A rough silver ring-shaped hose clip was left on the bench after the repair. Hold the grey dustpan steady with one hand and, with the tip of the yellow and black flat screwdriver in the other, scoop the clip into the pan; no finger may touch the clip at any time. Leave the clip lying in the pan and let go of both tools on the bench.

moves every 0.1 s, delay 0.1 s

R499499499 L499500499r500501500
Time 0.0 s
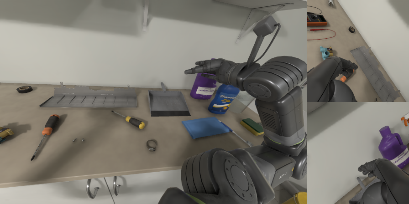C535 R544526351425534557559495581096t515488623i521606624m504606625r487607622l472604602e616571295 L413533286554533577583466456096t515512623i521394624m504394625r487393622l472396602e390567187

R497498502501499499500t500506501i500494501m500494500r500494500l500496502 L502500501500501501500t500496501i500505501m500505500r500505500l500503502
R494498506502497496500t500511501i500489501m500488500r500488500l500491504 L506500504500503503500
R489497513505492492500t500511501i500488501m500488500r500488500 L514501510500506506500i500505501m500505500r500505500l500503502
R484496520507488488500t500512500i500488500m500488500r500488500 L523502516500510509500t500494500i500505500m500505500r500505500l500504502
R479496527510484485500t500512500i500489500m500488500r500488500l501495503 L532504522501514512500t500497501i500501500m500501500r500505500l500504502
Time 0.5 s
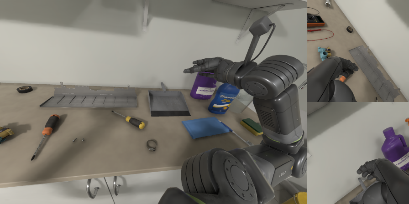C535 R542526354424536554555490583083t515498624i521595626m504596625r487596622l472597606e615571296 L415533288556535575583469453094t515508624i521400625m504399625r488398622l472398604e390566189

R475496532512481481500t500512500i500489500m500488500r500488500l501491503 L539504526501516515500t500485502i500507501m500503500
R474498533514479480500t500507500i500498500m500498500r500494500l501491503 L542507528501518517500t500498500i500501500m500502500l501500500
R474500532515478479500t501521498i500490499m500495499r500496500l500491501e492494520 L544508527501519518500t500489501i500506501m500504500l501500500
R475504530515478479500t500503500i500497500m500497500e492496520 L543510526501519518500t501479500i500511501m500507500
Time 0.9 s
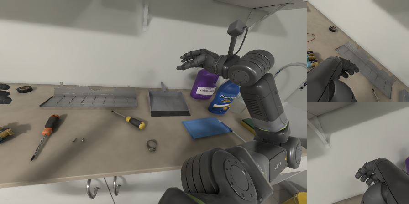C535 R534525364422547542529467590058t515510624i521583626m504584625r488583622l473588609e613569301 L430536297562546564576484437079t515498626i521405626m504402625r488403622l472402606e392564199

R476506529515479479500t501512499i500492500m500494500e491494521 L543510525501519518500t500504499i500498499m500501500
R479510528514479479500t499492500i500502500m500498500e490492521 L542512525501519518500i500495499l500501500
R482512528514479478500t500494500e489492522 L541514524501519518500m500497500
R485515527514478478500m500501500 L540516523501519518500
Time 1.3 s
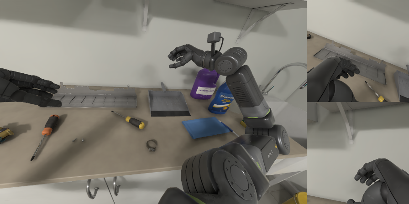C535 R525528375427561530492448585043t516521624i521577625m504580625r488582622l472583609e610567309 L446541306564561548560501420075t515496626i521406626m504405625r488403622l473402606e396562212

R487518526515478478500 L539518522501519518500
R490520526515478479500 L538518521501519518500
R493522526515479479500 L536519520501519518500
R497525527515479479500 L534521520501519518500
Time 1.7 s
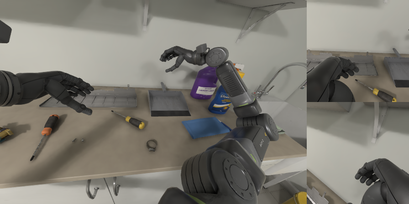C535 R520536385438575523453442567052t515513624i521581625m504581625r488582622l472583609e605564317 L461548315558575533536513407084t515502624i521404626m504404625r488403622l473403606e401559223

R500527528515478478500 L533523520501519518500
R503528530514478478500 L532524519501519518500e521491526
R505529531514478478500 L531524519501519518500e520481522
R508531532515478478500 L529525519502519518500e520473520
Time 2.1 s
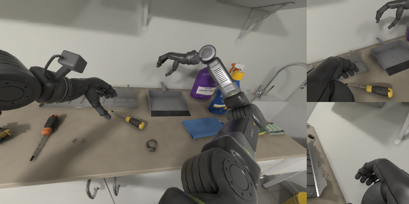C535 R521547396455586522423449538052t515513624i521581625m504581625r488582622l472583609e598560326 L473557322545587520507519402084t515502624i521404626m504404625r488403622l473403606e409556233

R511531533515478479500 L526525519502519518500e522470519
R514531536515479479500 L525527519501519518500e526473520
R516531538514479478500 L524526520501519518500e531475522
R517529538514480479500 L521525519501517517500e532480521
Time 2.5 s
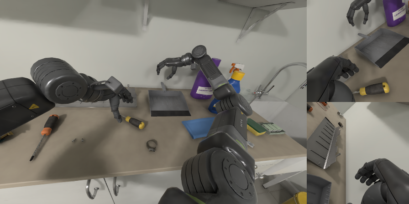C535 R525559410472592529405469505052t515513624i521581625m504581625r488582622l472583609e588556335 L483568330527596512478518404084t515502624i521404626m504404625r488403622l473403606e417546241

R516525535512482481500 L518522517501515515500e531484518
R513518527510486486500 L513517512501512512500e526491515
R510512518507490490500 L509511508501509508500e520494511
R507507509505494494500 L505506503501505505500e513496507
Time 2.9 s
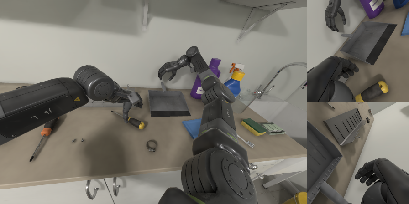C535 R531570424486592538402493479052t515513624i521581625m504581625r488582622l472583609e574551343 L489577337509599508455512411084t515502624i521404626m504404625r488403622l473403606e427540247

R503501503
hold
hold
hold
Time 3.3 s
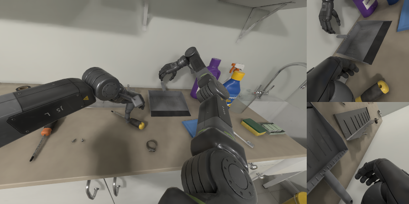C535 R533572427488591541404500474052t515513624i521581625m504581625r488582622l472583609e570549345 L491579338505599509451510413084t515502624i521404626m504404625r488403622l473403606e430538249

L500499499
hold
R500498497
R500497497
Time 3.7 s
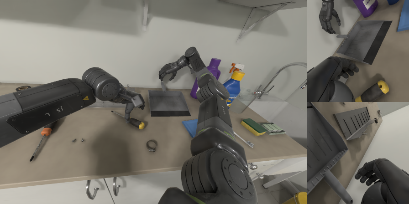C535 R533572427489591541403500474052t515513624i521581625m504581625r488582622l472583609e570549345 L490579338505599509451510413084t515502624i521404626m504404625r488403622l473403606e430539249

R501497497
hold
hold
hold
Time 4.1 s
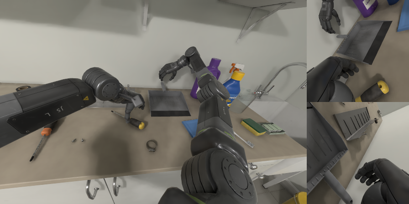C535 R533571427489591541403500474052t515513624i521581625m504581625r488582622l472583609e570549345 L491579338505599509451510413084t515502624i521404626m504404625r488403622l473403606e430539249

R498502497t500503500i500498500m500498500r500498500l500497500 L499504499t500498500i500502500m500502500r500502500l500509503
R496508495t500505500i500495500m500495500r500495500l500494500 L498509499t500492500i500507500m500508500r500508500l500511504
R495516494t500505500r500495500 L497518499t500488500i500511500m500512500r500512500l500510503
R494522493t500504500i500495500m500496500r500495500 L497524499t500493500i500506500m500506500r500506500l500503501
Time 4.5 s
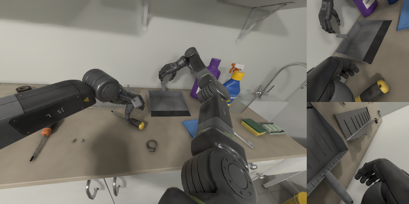C535 R532573426489591541403500474049t515515624i521579625m504579625r488580622l472580609e571550344 L490581338505599509451510413079t515500625i521406626m504406625r488405622l473410608e430540249

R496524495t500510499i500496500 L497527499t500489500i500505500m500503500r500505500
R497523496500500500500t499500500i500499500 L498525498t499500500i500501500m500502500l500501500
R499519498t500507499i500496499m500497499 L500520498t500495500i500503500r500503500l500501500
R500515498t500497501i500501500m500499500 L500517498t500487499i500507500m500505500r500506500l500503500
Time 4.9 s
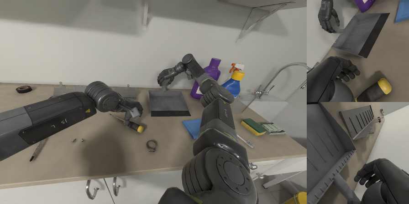C535 R531582425489591541403500474037t515523624i521574625m504575625r488575622l472577609e576553342 L489590338505599509451510413061t516490625i521414626m504414625r488414622l473413609e428544249

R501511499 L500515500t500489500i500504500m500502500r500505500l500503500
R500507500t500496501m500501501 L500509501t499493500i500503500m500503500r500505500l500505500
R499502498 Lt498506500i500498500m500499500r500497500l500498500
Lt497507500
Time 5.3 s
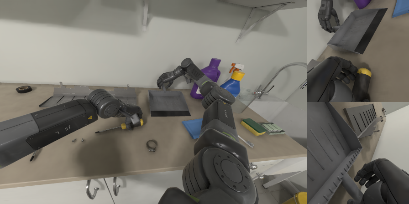C535 R531587425489591541403500474039t515520625i521574625m504574625r488575622l472577609e577555342 L489596338505600508451510413052t517485624i521418626m504417625r488420622l473417609e428547249

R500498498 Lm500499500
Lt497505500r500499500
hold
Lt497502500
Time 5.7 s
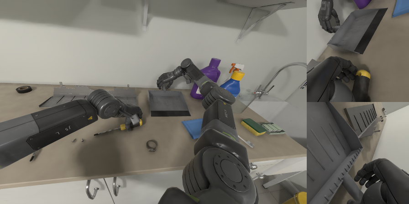C535 R530587425489591541403500474040t515520625i521574625m504574626r488575622l472577609e577555342 L489596338505599509451510413059t516491624i521417626m504417625r488416622l472414609e428547249

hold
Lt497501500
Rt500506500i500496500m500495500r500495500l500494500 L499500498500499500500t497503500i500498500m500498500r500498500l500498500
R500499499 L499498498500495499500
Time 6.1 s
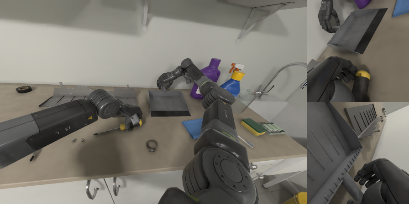C535 R530587425489591541403500474040t515520625i521574625m504574626r488575622l472577609e577555342 L489596338505599509451510413060t515492624i521416626m504417625r488416622l472414609e428547249

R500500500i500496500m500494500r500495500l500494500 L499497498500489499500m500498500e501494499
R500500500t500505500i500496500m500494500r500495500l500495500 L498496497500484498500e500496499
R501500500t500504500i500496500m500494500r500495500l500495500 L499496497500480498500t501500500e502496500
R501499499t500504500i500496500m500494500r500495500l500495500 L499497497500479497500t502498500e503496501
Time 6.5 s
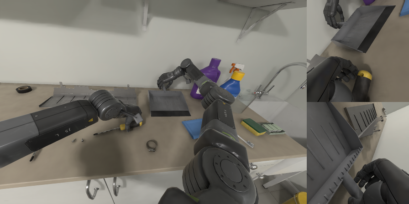C535 R530588426489591541403500474028t515526625i521570625m504568626r488569622l472570609e576555342 L489595338505599509462510408065t513494625i521415626m504415625r488414622l472412609e428545249

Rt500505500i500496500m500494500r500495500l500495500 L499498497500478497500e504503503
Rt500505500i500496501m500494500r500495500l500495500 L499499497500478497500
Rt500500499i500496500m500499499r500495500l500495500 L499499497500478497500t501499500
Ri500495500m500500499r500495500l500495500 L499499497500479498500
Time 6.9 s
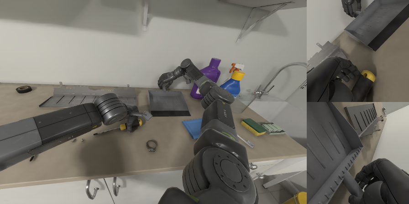C535 R531588426489591541403500474020t515529625i521565625m504562626r488563622l472564609e576555342 L488595338507599510490511401063t514493625i521415626m504415625r488414622l472412609e428545249

Rt500504499i500498499m500497499r500494500l500495500 L499501497500482498500
Rt501522494i500491497m500493498 L499503498500486499500
Rt504537485i499484494m500489496r500495498 L499504498500490499500
Rt506546476i499478491m501487494r501492497
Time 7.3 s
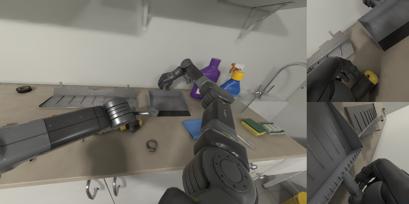C535 R531588426489591541403500474018t515528625i521562625m504561626r487558623l472558609e576555342 L488596337507599512514511402063t515492624i521415626m504415625r488414622l472412609e431544250

hold
Rt505543477m501486493 L501502498499500500500
R500498498500500500500 Lt502500500
Ri498477490r501491496
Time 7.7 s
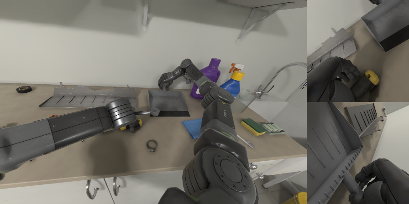C535 R531588426489591541403500474015t516531624i522562625m505561626r487559623l472558609e576555342 L487596337507599512519510402062t514492624i521415626m504415625r488414622l472412609e432543251

hold
Lt502497500i500502500m500503500r500503500l500503500
L500502499t501495500i500504500m500505500r500505500l500505500
Li500504500m500505500r500505500l500505500
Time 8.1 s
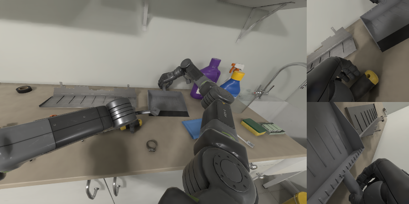C535 R531588426489591541404500474015t516532624i517562625m504561626r487558622l472558609e576555342 L488596337507599511519510402061t514491624i521415626m504415625r488415622l472413609e432543251

Lt501495500i500504500m500505500r500505500l500505500
Rt503542478r501492497 L500501499501500500500t501495500i500505500m500505500r500505500l500505500
Lt501495500i500505500m500505500r500505500l500505500
Lt501495500i500505500m500505500r500505500l500505500
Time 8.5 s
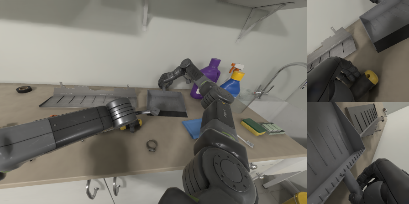C535 R531588426489591541404500474015t517532624i516563625m504561625r487558622l472558609e576555342 L488596337507599511519510402053t514489624i521420626m504421625r488421622l472420609e432543251

L499501499t501495500i500505500m500505500r500505500l500505500
Lt501495500i500506500m500505500r500505500l500505500
Rt501541478i503476490 Lt500495500i500506500m500505500r500505500l500505500
Lt500495500i500506500m500505500r500505500l500505500
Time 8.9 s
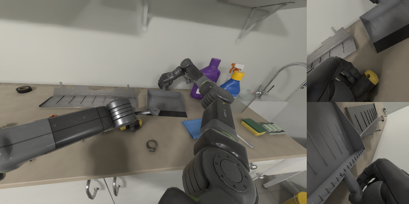C535 R531588426489591541404500474015t517532624i516563625m504561625r487558622l472558609e576555342 L487596337507599511519510402043t515485624i521427626m504428625r488427622l472426609e432543251

Lt500495500i500506500m500505500r500505500l500505500
Lt500495500i500506500m500505500r500505500l500505500
Lt500495500i500506500m500505500r500505500l500505500
Lt500495500i500506500m500505500r500505500l500505500
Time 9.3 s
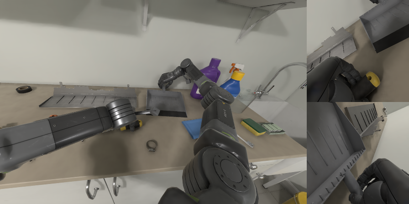C535 R531588426489591541404500474015t516532624i515562625m503561625r487558622l472558609e576555342 L487596337507599512519510402034t515481624i521433626m504433625r488433622l472431609e432543251

Rt500541479i504475490m501485493 Lt500499500i500501499m500505500r500505500l500505500
Lm500505500r500505500l500505500
Rt499541479i501476490 Lt501491499i500507498m500502499r500506500l500505500
Rt499543478i491481492m501487494 Lt502473493i500517495m500505497
